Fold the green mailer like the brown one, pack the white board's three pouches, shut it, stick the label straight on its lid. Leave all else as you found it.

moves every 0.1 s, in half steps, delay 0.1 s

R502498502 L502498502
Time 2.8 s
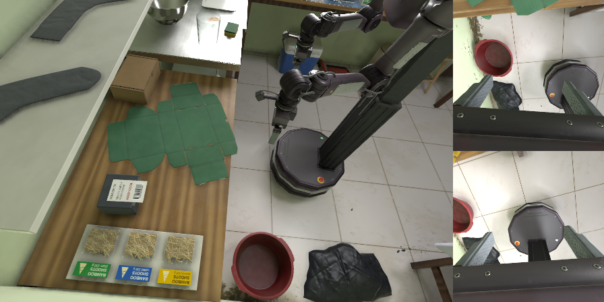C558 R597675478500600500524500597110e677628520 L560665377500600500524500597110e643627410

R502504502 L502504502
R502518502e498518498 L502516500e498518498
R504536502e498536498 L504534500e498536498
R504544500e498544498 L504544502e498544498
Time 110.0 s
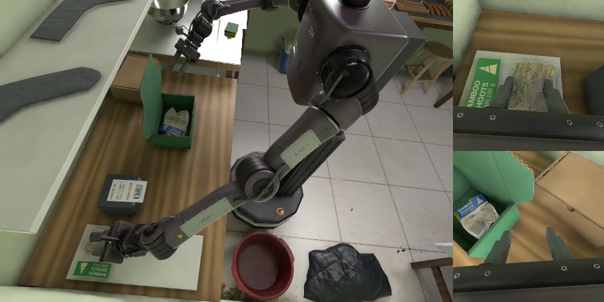C558 R458674456447572455436501577055e560619525 L418702280426567505507500600044e532627308

L506500500500500498497
hold
L506500502500500500497
hold
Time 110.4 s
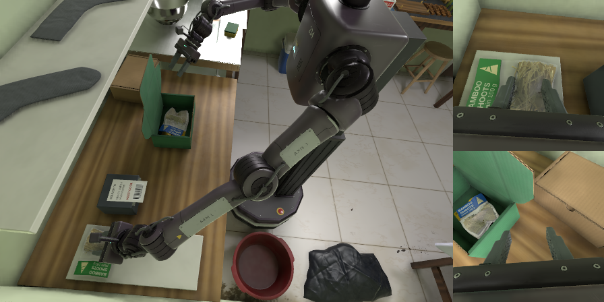C558 R458674456447572455436501577055e560619525 L418702280426567506507500600039e531626309

L506500502500498500497
hold
L506498502498500498497
hold
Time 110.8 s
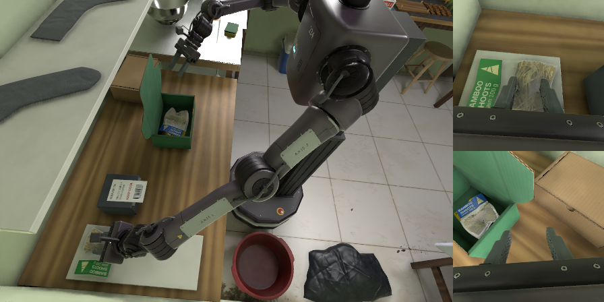C558 R458674456447572455436501577055e560619525 L418702280426567505507500600034e532627308

L506500500500500500497
hold
L508500502500500500497
hold
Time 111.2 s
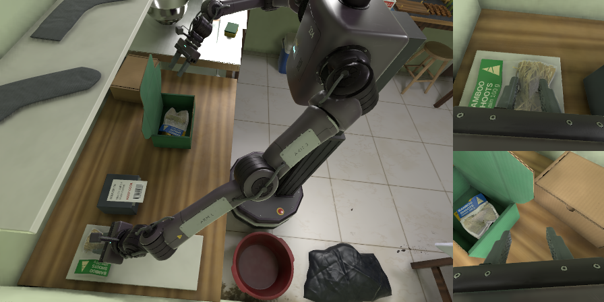C558 R458674456447572455436501577055e560619525 L418702280426567505507500600030e532626308

L506500500500498498497
hold
L506500502500500500497
hold
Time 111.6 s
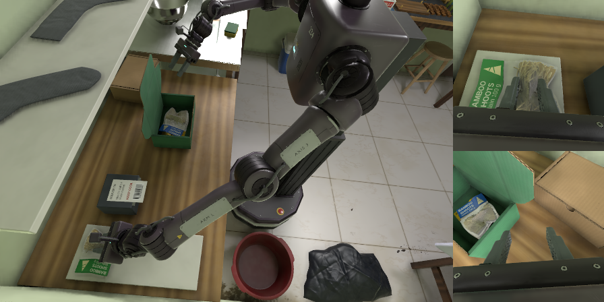C558 R458674456447572455436501577055e560619525 L418702280426567505507500600025e532626309

L506500502500500500497
hold
L508500502500500498497
hold
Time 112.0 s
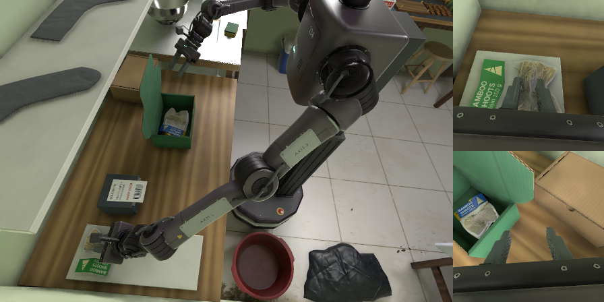C558 R458674456447572455436501577055e560619525 L418702280426567505507500600021e532626309

L506500502500500498497
hold
L508500504500500500497
hold
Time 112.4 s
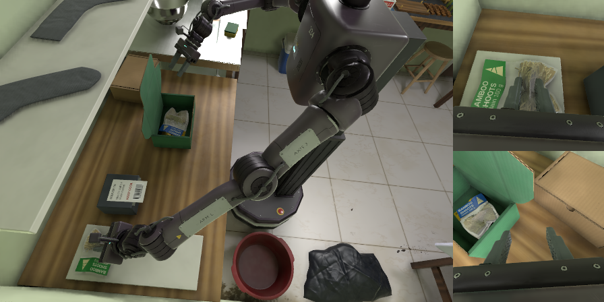C558 R458674456447572455436501577055e560619525 L418702280426567505507500600018e532626309

L506500502500500500497
hold
L508500502500500498497
hold
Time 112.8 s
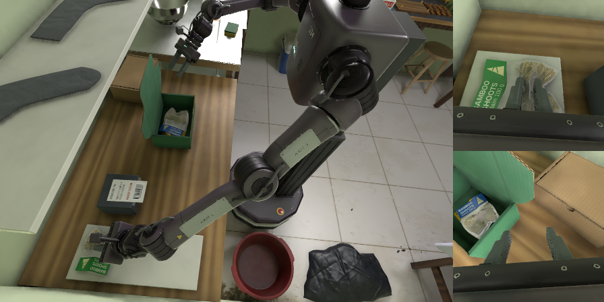C558 R458674456447571455436501577055e560619525 L418702280426567505507500600014e532626309

L506500502500498500497
hold
L508500504500500498497
hold
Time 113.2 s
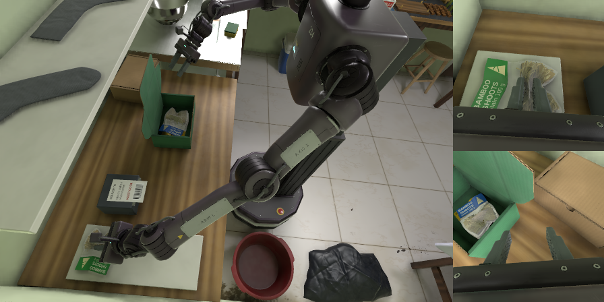C558 R458674456447572455436501577055e560619525 L418702280426567505507500600011e532627308

L506500502500500500497
hold
hold
L506500502500500498497
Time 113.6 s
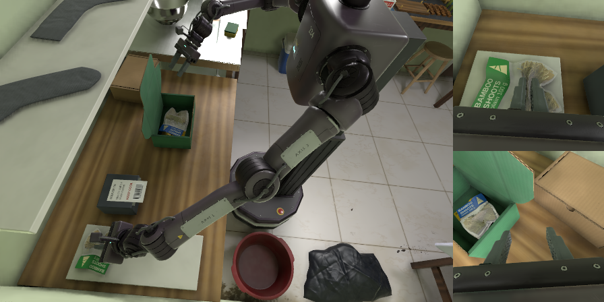C558 R458674456447572455436501577055e560619525 L418702280425566505507500600007e533627308

L506478504
L506450508
L504426510
L504412510
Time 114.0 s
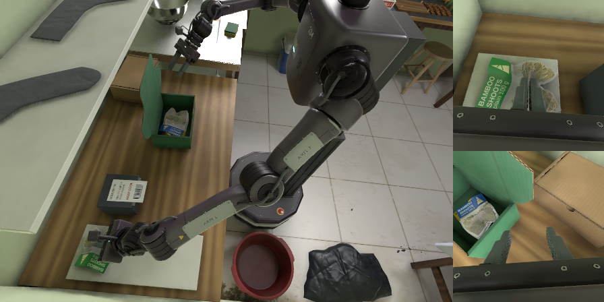C558 R458674456447572455436501577055e560619525 L418695281426567505507500600003e539630304

L504408512
L504410514
L506412516
L510412526
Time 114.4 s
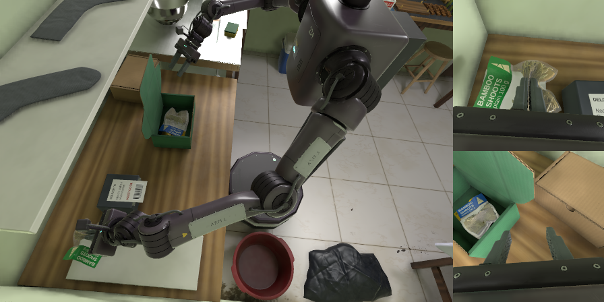C558 R458674456447572455436501577055e560619525 L419674284426567505507500600003e544629299

L520418538500504500500e516492484
L532432556500506500500e524500484
L542448570500506502500
L550470582500508500500
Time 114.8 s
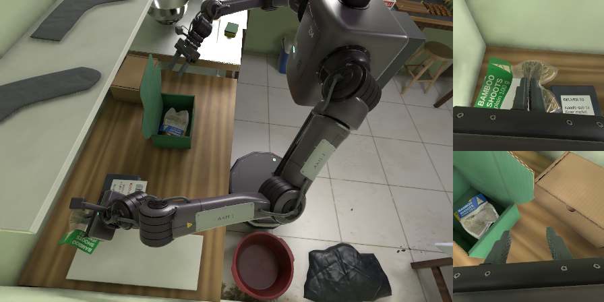C558 R458674456447572455436501577055e560620525 L424660293426567507509500600003e551630295

L556484588502508500500
L556494592502508500500
L558500592500508500500
L558500590500510500500
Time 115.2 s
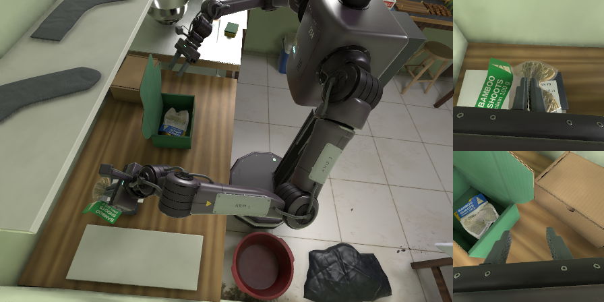C558 R458674456447572455436501577055e560620525 L436657312427567511515500599003e560635295

L558500592500510500500
L556498590502508500500
L554498592502508500500
L550498594500510502500
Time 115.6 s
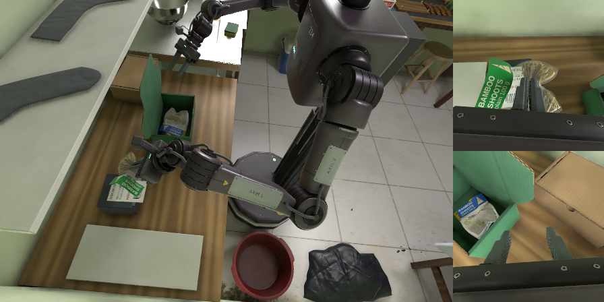C558 R458674456447572455436501577055e560620525 L448657332427567516521500598003e566639296

L544500598500512502500
L536500602502514504500
L528498604502516506500
L522498604502516506500
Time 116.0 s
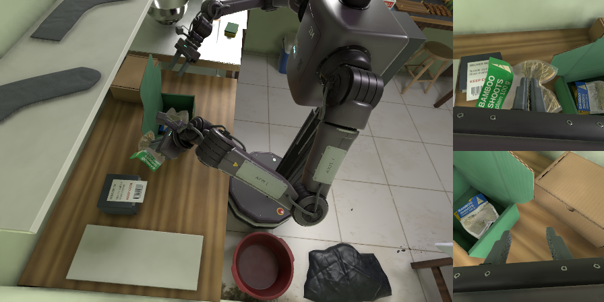C558 R458674456447572455436501577055e560620525 L457658354428565523530500595003e567644301

L514498606504518506500
L510498606504518508500
L506498606504518508500
L506498606504520508500
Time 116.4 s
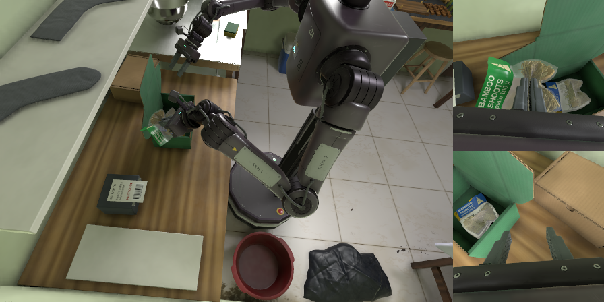C558 R458674456447572455436501577055e560620525 L460658377428561533542500591003e564648308

L506498590504516508500
L506498546502508504500
L504498510
hold
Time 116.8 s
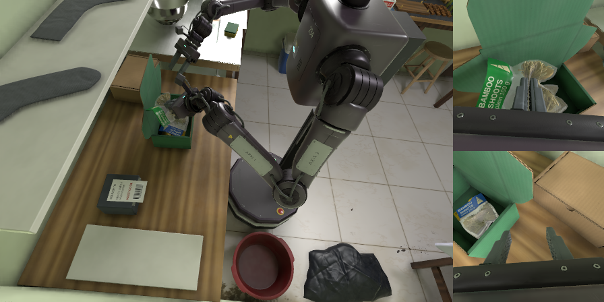C558 R458674456447571455436501577055e560620525 L461658392429558541550500587003e562650313

hold
hold
hold
L502498496
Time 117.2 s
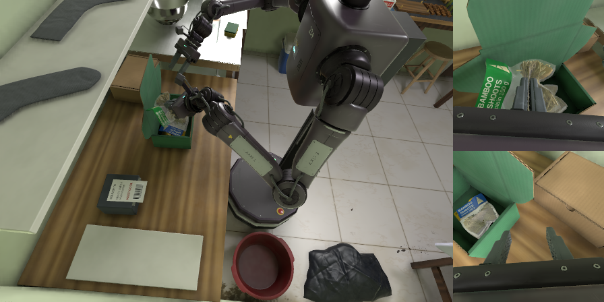C558 R458674456447572455436501577055e560620525 L461658392429558541550500587003e562650313

L504498494
hold
L502498498
hold
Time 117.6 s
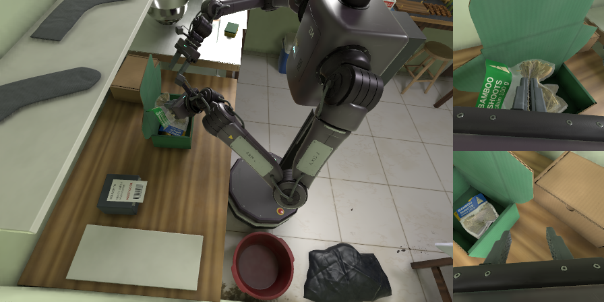C558 R458674456447571455436501577055e560620525 L461658391429558541550500587003e562650312

hold
hold
hold
hold
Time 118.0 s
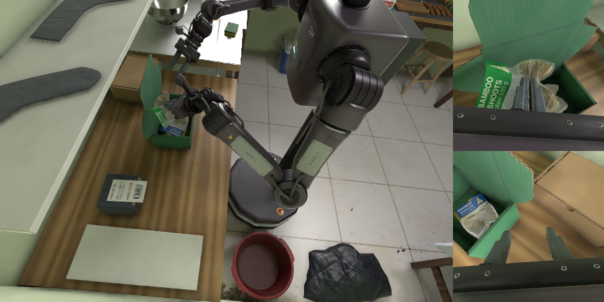C558 R458674456447571455436501577055e560620525 L461658392429558541550500587003e562650312

hold
hold
hold
hold
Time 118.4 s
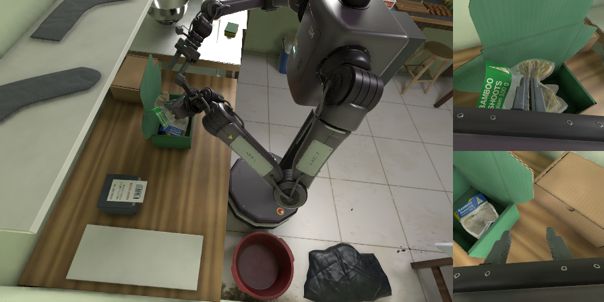C558 R458674456447571455436501577055e560620525 L461658392429558541550500587003e562650312

hold
hold
hold
L502530502500486502500
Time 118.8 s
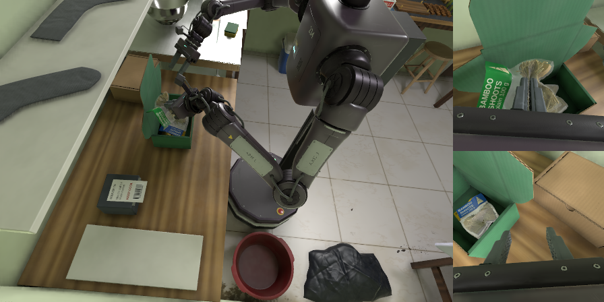C558 R458674456447571455436501577055e560620525 L461658392429558541550500587003e562650312

L500564504500472502500
L504580502500466500500
L504574504500466500500
L504558518500474500500
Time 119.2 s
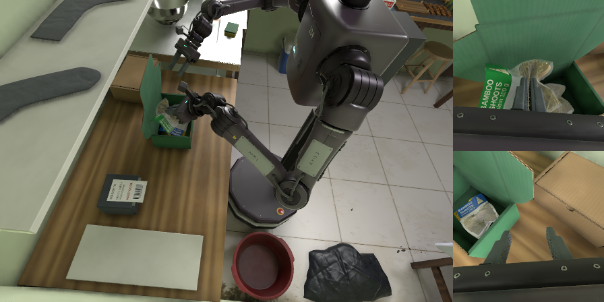C558 R458674456447571455436501577055e560620525 L461671393423558526532500595003e564651313

L502536536500482500500
L502526548500486500500
L504526552500488496500
L502530548498490488500
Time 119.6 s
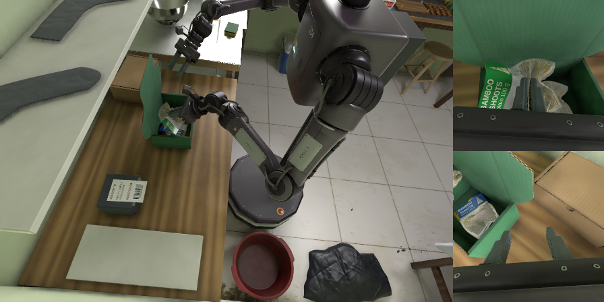C558 R458674456447572455436501577055e560620525 L461680401420558516519500598003e556652322

L502534540496490478500
L502536530496492472500
L502538520498494468500
L504544512498494466500
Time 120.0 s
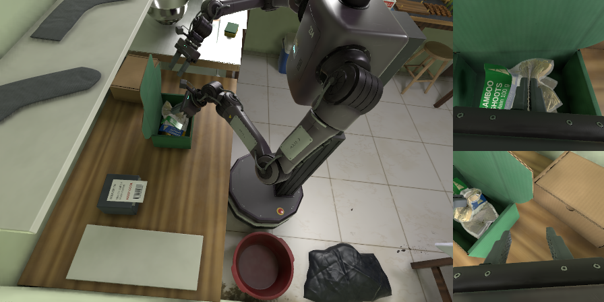C558 R458674456447572455436501577055e560620525 L461688410431572509512500599003e554655336

L504542510498494470532
L504526506498496482500
L502508500
hold
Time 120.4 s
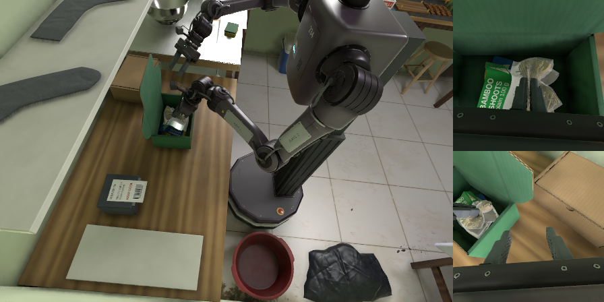C558 R458674456447571455436501577055e560620525 L461695412445583505509500600019e554657344

L502498496500500500500
hold
hold
hold
